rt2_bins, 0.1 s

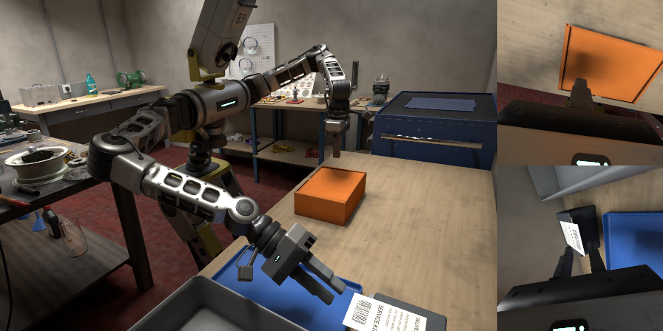R 617 -405 97, 87 1 -50, -50 -1 -87, 28. L 446 131 147, 0 0 -100, 1 -100 0, 0. Base. Camera 743 -816 508, -53 76 -37, 83 55 -6

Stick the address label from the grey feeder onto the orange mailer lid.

0 128 128 128 128 128 128 190 128 128 128 128 128 128 255 128 128 128
